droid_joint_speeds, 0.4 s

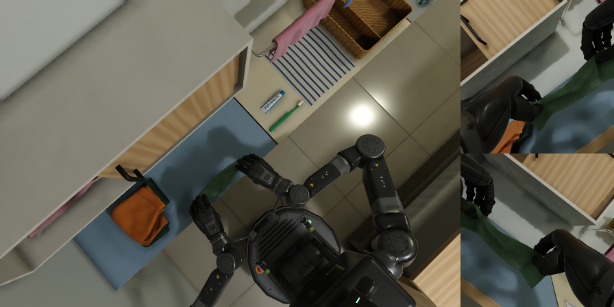R joints 67 40 -75 128 -9 -71 76, 541 -60 113, 66 16 -73, 71 17 68, 0, tips 17 44 121, 22 57 125, 4 55 125, -13 51 122, -27 53 110. L joints 52 45 -56 130 -7 -64 65, 543 114 113, 67 -14 -73, -71 16 -68, 0, tips 16 -42 122, 21 -57 125, 4 -57 125, -12 -53 122, -28 -55 109. Torso joints 185. Base. Camera 507 26 1179, 9 -8 -99, -67 -74 0

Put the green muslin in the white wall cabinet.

[0.09, -0.03, 0.10, 0.10, 0.08, -0.11, -0.08, 1.00, 0.000, 0.000, 0.000, 0.000, 0.000, 0.000, 0.000, 0.000, 0.000, 0.000, 0.000, 0.000, 0.000, 0.000, 0.000, 0.12, 0.02, 0.09, 0.11, 0.14, -0.11, -0.08, 1.00, 0.000, 0.000, 0.000, 0.000, 0.000, 0.000, 0.000, 0.000, 0.000, 0.000, 0.000, 0.000, 0.000, 0.000, 0.000, 0.000, 0.000, 0.000, 0.000]
